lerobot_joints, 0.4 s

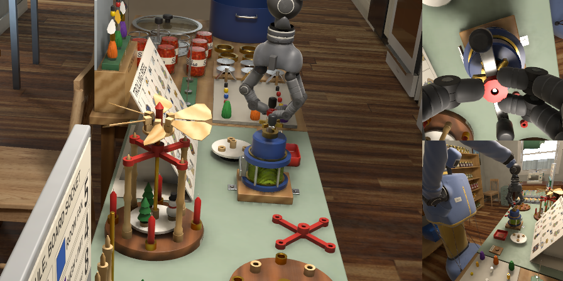R joints 134 11 -115 107 -62 36 19, 661 85 199, 1 0 -100, -97 24 -1, 12, tips 0 -19 158, 15 13 160, -15 17 160. Torso joints 503. Base. Camera 643 1600 807, 9 -91 -41, -99 -13 7
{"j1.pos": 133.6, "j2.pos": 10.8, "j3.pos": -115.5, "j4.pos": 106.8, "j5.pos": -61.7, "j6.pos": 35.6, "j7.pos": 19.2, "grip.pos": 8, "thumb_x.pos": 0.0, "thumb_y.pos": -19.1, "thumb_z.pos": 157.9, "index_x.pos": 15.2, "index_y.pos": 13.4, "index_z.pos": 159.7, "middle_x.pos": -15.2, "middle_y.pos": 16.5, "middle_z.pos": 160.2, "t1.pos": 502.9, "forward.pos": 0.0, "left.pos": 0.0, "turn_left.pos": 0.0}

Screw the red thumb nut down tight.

{"j1.pos": 133.0, "j2.pos": 11.0, "j3.pos": -114.8, "j4.pos": 106.7, "j5.pos": -62.4, "j6.pos": 35.3, "j7.pos": 28.8, "grip.pos": 0, "thumb_x.pos": 0.0, "thumb_y.pos": -0.1, "thumb_z.pos": 146.3, "index_x.pos": 15.2, "index_y.pos": -3.3, "index_z.pos": 150.3, "middle_x.pos": -15.2, "middle_y.pos": -1.8, "middle_z.pos": 150.5, "t1.pos": 504.4, "forward.pos": 0.0, "left.pos": 0.0, "turn_left.pos": 0.0}
